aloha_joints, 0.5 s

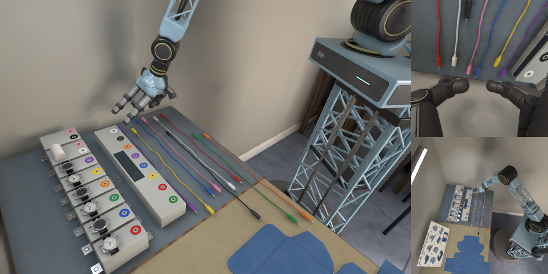R joints 6 56 -9 102 7 4 -59, 773 -191 91, 28 -17 -94, 73 68 10, 29, tips 0 -30 157, 30 125 157, 0 22 160, -30 125 157. Torso joints 694. Base. Camera 756 662 612, -22 -76 -61, -97 21 9
[0.102, 0.973, -0.156, 1.787, 0.117, 0.072, -1.023, 0.19, 0.000, -0.030, 0.157, 0.030, 0.125, 0.157, 0.000, 0.022, 0.160, -0.030, 0.125, 0.157, 0.694, 0.000, 0.000, 0.000]

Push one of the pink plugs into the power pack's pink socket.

[0.166, 1.082, -0.145, 1.707, 0.122, 0.010, -1.001, 0.15, 0.000, -0.024, 0.157, 0.030, 0.123, 0.158, 0.000, 0.020, 0.159, -0.030, 0.123, 0.158, 0.694, 0.000, 0.000, 0.000]
